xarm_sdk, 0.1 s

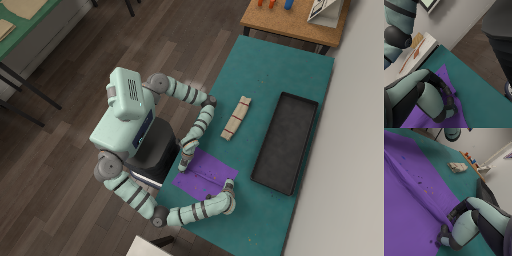R 597 -67 -2, 0 0 -100, 0 100 0, 0, tips 16 25 91, 17 38 89, 5 37 57. L 348 -64 -3, 0 0 -100, 1 100 0, 0, tips 14 -26 90, 17 -38 89, 6 -37 57. Base. Camera 599 -248 1117, -25 34 -91, 91 39 -10
right.set_servo_cartesian([596.6, -66.6, -1.8, 179.9, 0.2, 179.7])
right.set_gripper_position(0)
right.move_thumb(15.6, 25.3, 90.5)
right.move_index(17.0, 37.6, 89.3)
right.move_middle(5.5, 36.6, 56.6)
left.set_servo_cartesian([348.2, -64.2, -2.9, 179.8, 0.0, 179.6])
left.set_gripper_position(0)
left.move_thumb(13.6, -26.5, 89.6)
left.move_index(17.0, -37.9, 89.3)
left.move_middle(5.7, -36.5, 56.6)
base.move(0.0, 0.0, 0.0)

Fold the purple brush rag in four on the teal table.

right.set_servo_cartesian([597.5, -68.5, -0.1, 179.9, 0.1, 179.8])
right.move_thumb(15.7, 34.2, 85.5)
right.move_index(18.9, 29.9, 83.5)
right.move_middle(5.4, 36.6, 54.5)
left.set_servo_cartesian([348.8, -65.8, -0.1, 179.8, -0.1, 179.7])
left.set_gripper_position(5)
left.move_thumb(15.7, -33.6, 85.8)
left.move_index(18.6, -30.1, 83.7)
left.move_middle(5.7, -36.6, 54.4)
